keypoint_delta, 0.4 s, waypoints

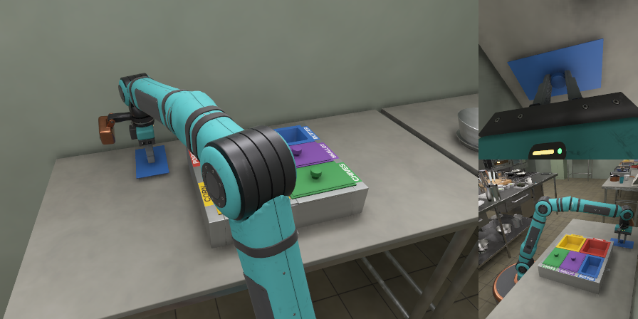R -291 559 834, 0 100 0, 28 0 -96, 26. Camera 585, -1 57 82, 100 1 0

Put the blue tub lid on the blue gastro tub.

R500470500507500475493500525
